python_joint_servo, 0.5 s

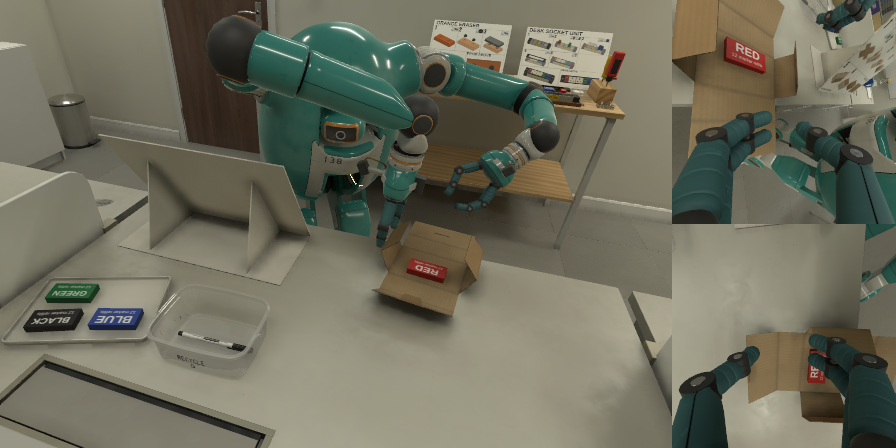R joints 128 42 -99 99 -70 76 115, 451 -37 896, -7 -10 -99, -79 61 0, 54, tips 0 -36 146, 12 35 147, -12 35 146. L joints 22 78 -6 123 -58 64 -97, 349 198 877, -7 -79 -61, -56 -48 68, 26, tips 0 22 146, 12 -21 146, -12 -21 146. Torso joints 413. Base. Camera 1037 -358 1345, -78 29 -56, 32 95 4
right.servo_j([2.228, 0.738, -1.728, 1.725, -1.222, 1.335, 2.006])
right.gripper.move(0.054)
right.move_thumb(0.000, -0.036, 0.146)
right.move_index(0.012, 0.035, 0.147)
right.move_middle(-0.012, 0.035, 0.146)
left.servo_j([0.383, 1.366, -0.105, 2.145, -1.019, 1.113, -1.700])
left.gripper.move(0.026)
left.move_thumb(0.000, 0.022, 0.146)
left.move_index(0.012, -0.021, 0.146)
left.move_middle(-0.012, -0.021, 0.146)
torso.move(0.413)
base.move(0.000, 0.000, 0.000)

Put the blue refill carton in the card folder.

right.servo_j([2.232, 1.100, -1.765, 1.923, -1.264, 1.381, 1.754])
left.servo_j([0.383, 1.364, -0.109, 2.143, -1.021, 1.113, -1.700])
left.move_index(0.012, -0.021, 0.147)
left.move_middle(-0.012, -0.022, 0.147)
